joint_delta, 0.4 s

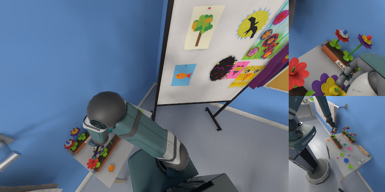R joints -57 36 126 -13 9, 295 399 199, -14 -5 -99, 64 76 -13, 15, tips 18 26 107, 18 67 108, 7 43 71. Torso joints 811. Base. Camera 15 148 962, 64 -21 -74, -32 -95 0

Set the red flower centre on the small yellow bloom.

R507475512513498499t500501499i500500499m500500503 B500500500
